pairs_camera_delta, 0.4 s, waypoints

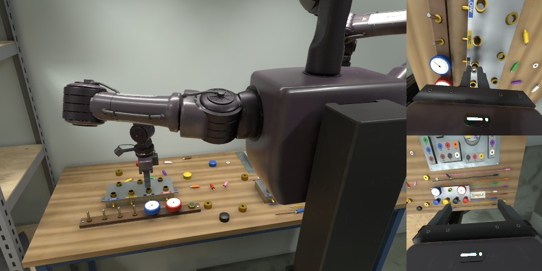R 489 -127 1058, -1 91 42, 98 -8 19, 110. L -206 174 1031, 0 91 42, -21 -41 89, 14. Base. Camera 673, 1 -91 -42

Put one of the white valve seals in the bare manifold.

R: position x=+0 y=+0 z=+0 | L: position x=+1 y=-1 z=+2 rotation rx=+0.0 ry=+0.0 rz=+0.1 grip=-5 | base forward=+0 left=+0 turn_left=+0.0
